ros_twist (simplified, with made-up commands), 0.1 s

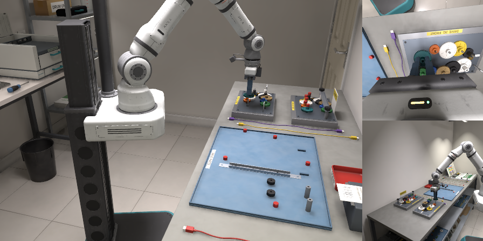R 560 161 106, -1 0 -100, 33 94 -1, 13. Base. Camera 174 -1234 615, 5 91 -42, 100 -5 0

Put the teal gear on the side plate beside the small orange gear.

twist: {linear: {x: 0.002, y: 0.001, z: -0.018}, angular: {x: 0.00, y: 0.00, z: 0.00}}
gripper: {position: 0.000}
cmd_vel: {linear: {x: 0.000, y: 0.000}, angular: {z: 0.00}}
